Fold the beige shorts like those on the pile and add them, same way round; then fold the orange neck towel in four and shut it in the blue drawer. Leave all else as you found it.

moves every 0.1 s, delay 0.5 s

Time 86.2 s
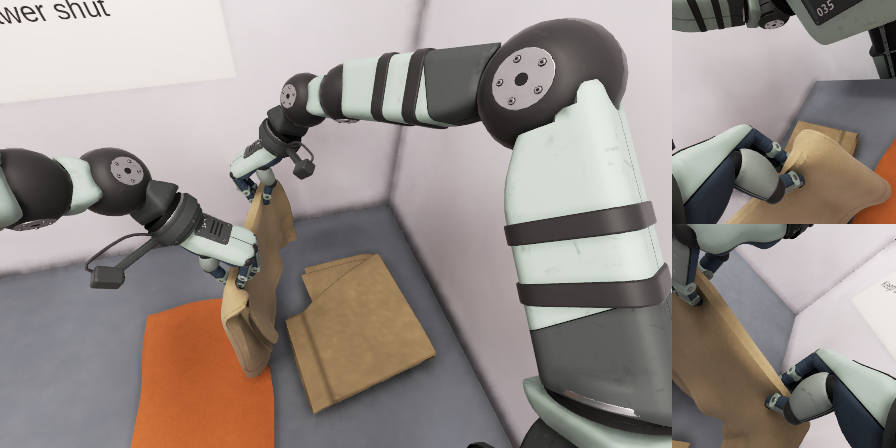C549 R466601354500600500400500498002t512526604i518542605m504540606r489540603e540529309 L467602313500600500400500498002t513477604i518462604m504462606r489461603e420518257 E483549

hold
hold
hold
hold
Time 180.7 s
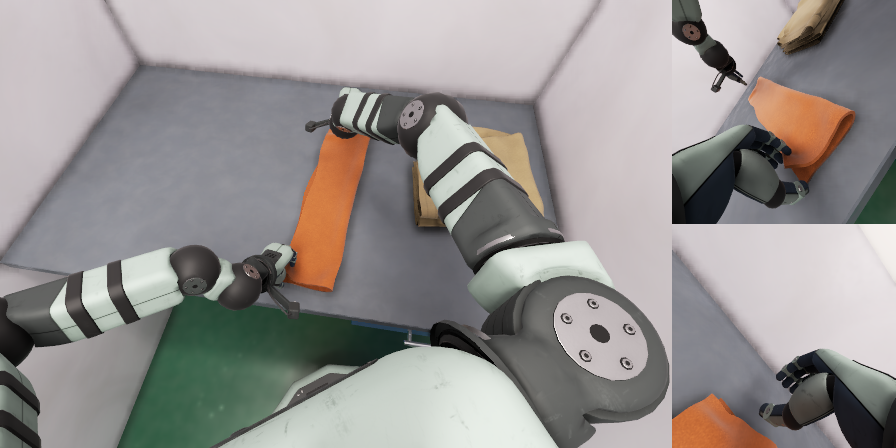C560 R506654426505590543511456589033t513516605i517562605m503562605r490563603e533581334 L474664314500600500471500404036t513485604i518436605m503437605r490436602e404594267 E474560

L497505500
L498505500
L498503500
L499501499
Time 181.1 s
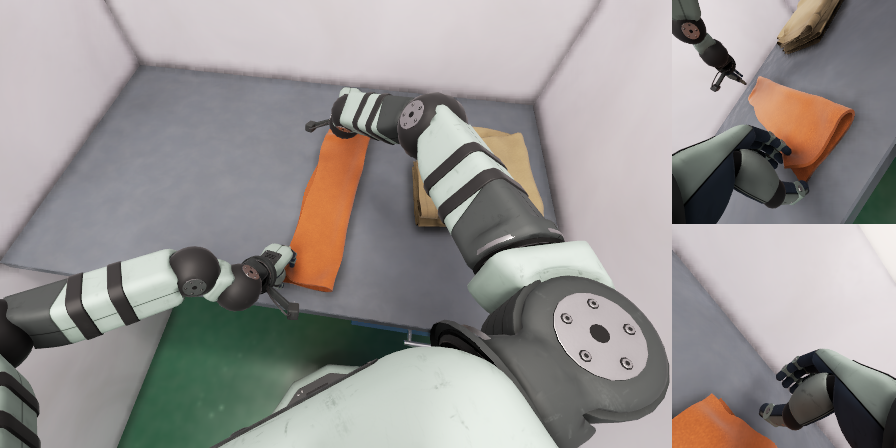C560 R506654426505590543511456589033t513516605i517562605m503562605r490563603e533581334 L473665314500600500471500404036t513485604i518436605m503437605r490436602e404594267 E474560

hold
hold
hold
Lm500510501r500511500
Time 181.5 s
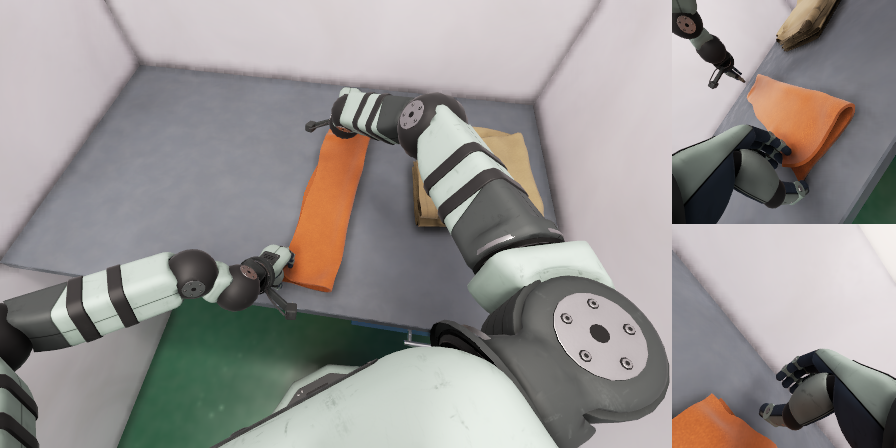C560 R506654426505590543511456589033t513516605i517562605m503562605r490563603e533581334 L472667314500600500471500404036t513485604i518436605m503437605r490436602e403595266 E474560

Lm501516494r500516495
Lm501516494r500516495
Lm501515492r501515493
Lm501514491r501514492
Lm501513490r501513491
Li500501500m501510491r502512490
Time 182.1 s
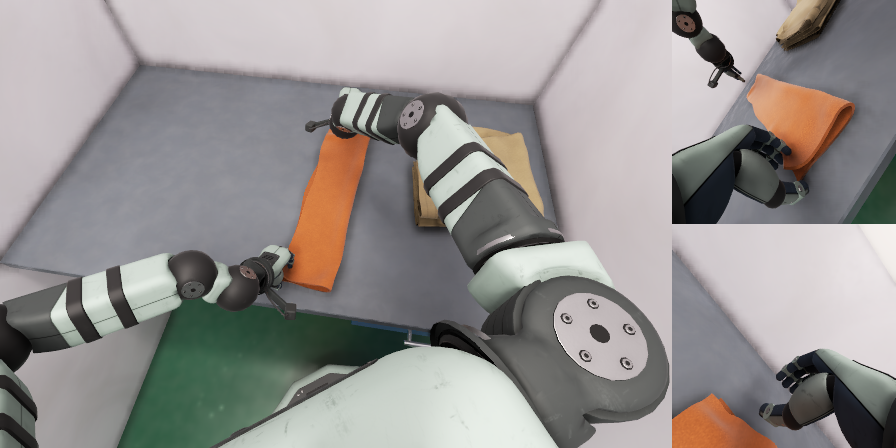C560 R506654426505590543511456589033t513516605i517562605m503562605r490563603e533581334 L472667314500600500471500404034t513485604i518436605m503441606r490441602e403595266 E474560

hold
hold
hold
hold
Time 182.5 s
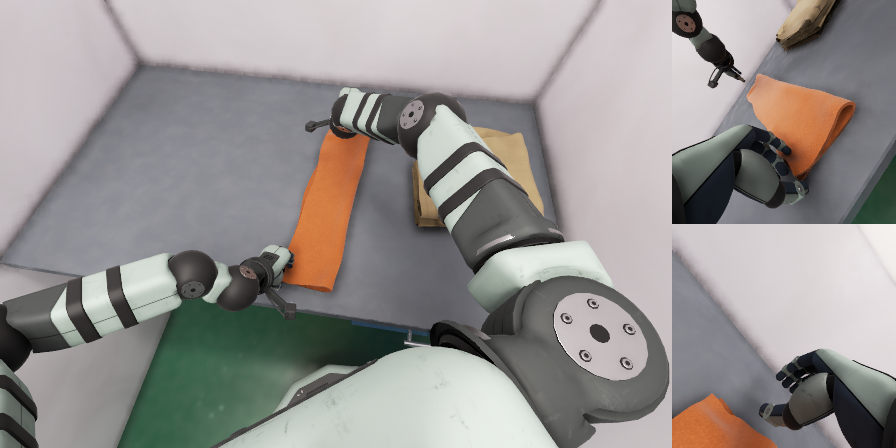C560 R506654426505590543511456589033t513516605i517562605m503562605r490563603e533581334 L472667314500600500471500404024t513485604i518436605m504461595r490461593e403595266 E474560

R503495496 L500494499501500500500e498501498
R507491493501501500500 L499488499502500500500
R511485490 L498482500502501499500
R514483486501501500500 L498478501503501499500
R517481484502501500500 L499478502503501499500
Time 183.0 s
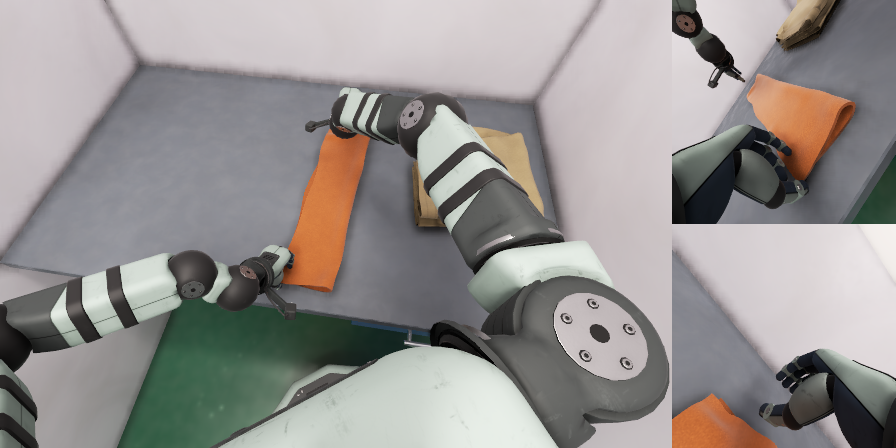C560 R506654426505590543511456589033t513516605i517562605m503562605r490563603e533581334 L472667314500600500471500404019t513485604i518437605m505468588r492470585e403595266 E474560

R519481483502502499500 L500479504503500499500
R520483483 L501483508503500499500
R520487483501502500500 L502486514504499499500e502497503
R521490482502502500500 L504488520504499499500e505498506
